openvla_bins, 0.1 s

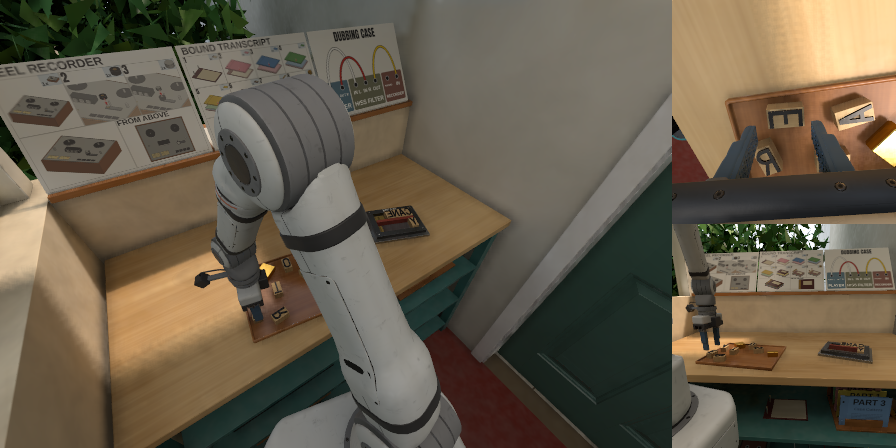R -204 208 714, 0 73 68, -37 -63 68, 54. Base. Camera 695, 0 -73 -68

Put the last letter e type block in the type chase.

128 128 128 128 128 128 124 128 128 128
